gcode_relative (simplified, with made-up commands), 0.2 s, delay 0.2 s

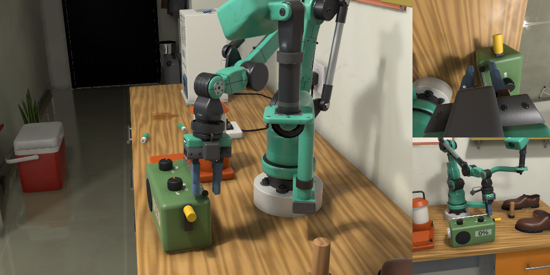R 140 197 979, 4 9 -99, 91 40 8, 26. Camera -6 994 1366, 17 -93 -34, -99 -17 -3

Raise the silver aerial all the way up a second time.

G91 G1 X0.3 Y-0.3 Z-0.1 A0.0 B0.2 C-0.3 S26.0
